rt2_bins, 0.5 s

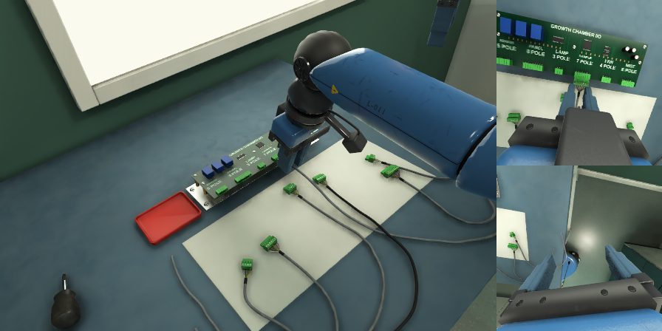R 644 -104 175, 1 0 -100, 52 -86 0, 94. L 605 277 41, 28 5 -96, 19 -98 0, 18. Camera 206 530 459, 69 -29 -67, -46 -88 -9

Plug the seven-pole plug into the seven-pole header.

0 127 128 128 128 128 128 0 134 129 127 128 128 128 206
